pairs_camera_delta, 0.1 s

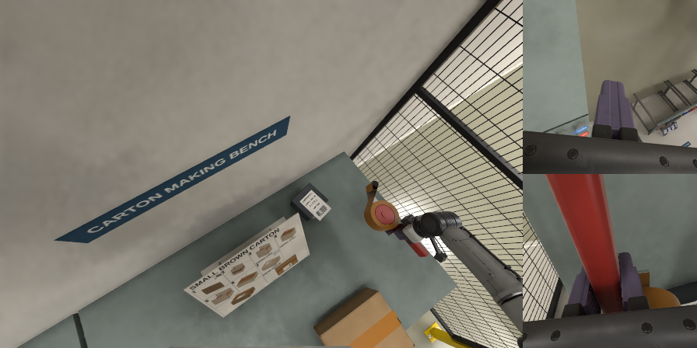R 525 218 810, -8 40 91, -82 50 -29, 22. L 112 689 493, 4 79 61, 37 56 -75, 0. Base. Head 0 69. Camera 1844, 0 -36 -93

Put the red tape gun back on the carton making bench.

R: position x=+17 y=+10 z=+51 rotation rx=+2.4 ry=+0.8 rz=-6.2 grip=-22 | L: position x=+0 y=-1 z=+0 grip=+1 | base forward=+0 left=+0 turn_left=+0.0
